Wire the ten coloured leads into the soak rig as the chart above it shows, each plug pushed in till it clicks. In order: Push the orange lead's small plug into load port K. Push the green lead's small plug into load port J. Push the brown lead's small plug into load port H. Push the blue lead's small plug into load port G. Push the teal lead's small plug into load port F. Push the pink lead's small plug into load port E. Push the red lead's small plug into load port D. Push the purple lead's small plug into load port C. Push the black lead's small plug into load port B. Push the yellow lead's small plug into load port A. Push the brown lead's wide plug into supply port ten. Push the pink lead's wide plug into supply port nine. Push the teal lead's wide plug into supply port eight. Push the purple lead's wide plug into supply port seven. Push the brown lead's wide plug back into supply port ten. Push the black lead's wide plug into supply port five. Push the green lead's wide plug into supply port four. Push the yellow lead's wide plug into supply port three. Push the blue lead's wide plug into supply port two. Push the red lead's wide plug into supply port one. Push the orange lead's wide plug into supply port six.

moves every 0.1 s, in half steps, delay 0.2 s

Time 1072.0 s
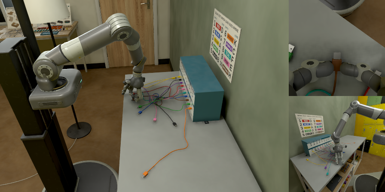C534 R473721570482598492446497584009t500483658i530602673m500515660r470605671e469580511

Rt500497500i500502499m500502500r500499501
Rt500496500m500504500
hold
hold
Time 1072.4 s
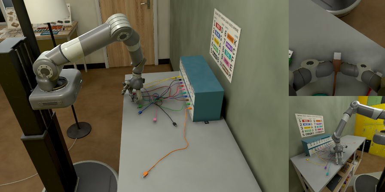C534 R472721569481598493448496586011t500482658i530603673m500516660r470608669e469580510

Rr500497502
Rr500496502
R497500503t500499500
R499494504r500495503
R513486512494496501500
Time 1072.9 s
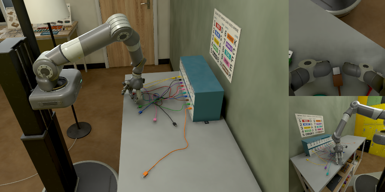C534 R472721569481598493448496585017t500479658i530603673m500519660r470608669e469580510

R529480518493498504500t500501500i500522484m500499500r500518488
R538482523493500506500t500503499i500520485m500496498r500519487
R536486523495500505500t500505498i500510493m500493497r500509493
R521492514t500501499i500506495m500498499r500506495
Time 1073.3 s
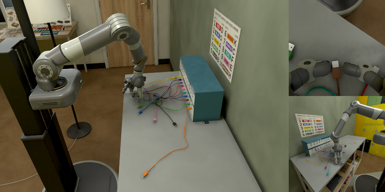C534 R474718571480597490447498585017t500478658i530608670m500519660r470608669e469580512

R507498505t500502499i500500499m500497499r500501499
R502500500500500500500t500500501i500503497m500502502r500505496
Rm500502502
R500502500500498500500t500502501m500500502
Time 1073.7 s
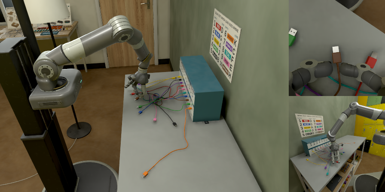C534 R479716575477597488447498585010t500481657i530622660m500514658r470622659e469583515

R503506505502490498500t500502499m500497499r500499500
R507510513503482497500t500502500i500501499m500498500r500499500
R509512514503478497500t500503499i500499501m500496498r500499501
R507514513501480496500t500499500i500501500m500500501r500502499
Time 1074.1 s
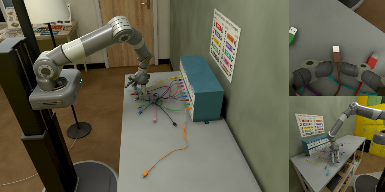C534 R480717575478597488444498583009t500482658i530624657m500515660r470624657e470584515

R501516506502488498500t500500501
R496518501m500502501
R499516496e503510497
R499512496500500498500e503510497
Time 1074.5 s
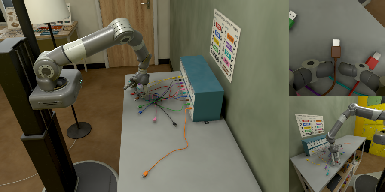C534 R481720578482597486434498575006t500483657i530625657m500513660r470625657e470587518

hold
hold
R500500500
Rt500505500m500496500
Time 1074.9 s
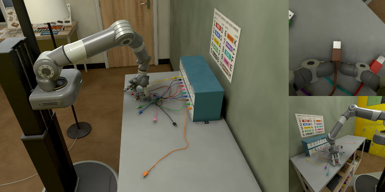C534 R481723577482597486434498575007t500483658i530624658m500514660r470625657e471589517

Rt500506500m500495500
Rm500495500
Rt500505500m500495500
Rm500494499
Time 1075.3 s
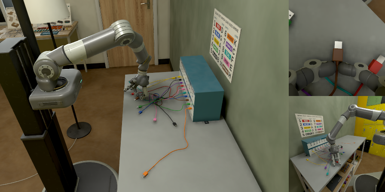C534 R481723577482597486434498575001t500487658i530624658m500511661r470625657e471588517

Rt500501499m500498499
Rt500507495i500499501m500489493r500498502
Rt500512492i500496504m500480487r500495505
Rt500514491i500492507m500478486r500491508
R500494500t500510493i500491507m500483489r500491507
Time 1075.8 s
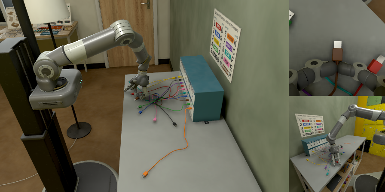C534 R481723577482597486434498575000t500489658i530623659m500509660r470624658e471588517

R500486498t500511493i500492506m500482488
R500480498t500513492i500492506m500480487r500492506
R500478500t500512492i500492505m500481487r500492506
R500484500t500509495i500492505m500486492r500492505
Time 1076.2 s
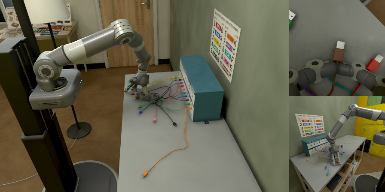C534 R481721577482598487434498575000t500490657i530613666m500507659r470616664e471587517

Rt500506496i500495503m500490494r500492505
Ri500495503r500492505
Rm500489494r500492505
Rr500494503
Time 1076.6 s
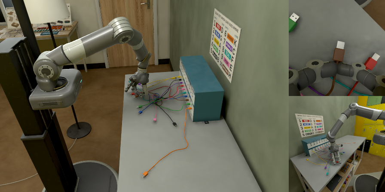C534 R481718577483598486434498575000t500490658i530605672m500508660r470606671e470585516

Rr500498501
R500506500r500499500
R500516500r500498501
R500522500
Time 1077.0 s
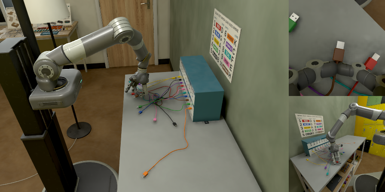C534 R481718577482598486434498575000t500490658i530602674m500508660r470600675e470585516

R498522500t500508495m500487492r500496502
R498522500t500507495i500502499m500489493r500498501
R496520501t500501498i500511493m500497497r500506497
R497518503t500494500i500513491m500506500r500518488
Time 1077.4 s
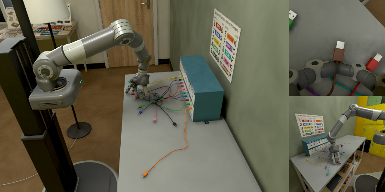C534 R481721577481598490433495574000t500490658i530602674m500507660r470601673e471587515

Rt500492501i500518486m500509501r500515490
R497508503t500492501i500515488m500508501r500513491
R498494500r500509493
R502484502t500498500m500502500r500510491
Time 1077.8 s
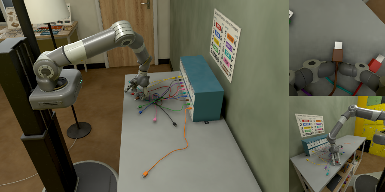C534 R481723577481598489434495575007t500484658i530618663m500514660r470617663e471589515

R510478510r500505495
R516476515r500501499
R520478518
R517486515
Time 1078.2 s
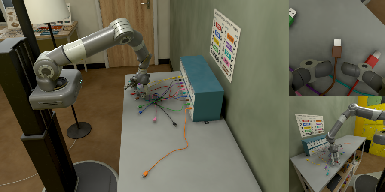C534 R482719579482598487434498575013t500481658i530625657m500517660r470626655e470587517

Rr500499501
hold
hold
hold
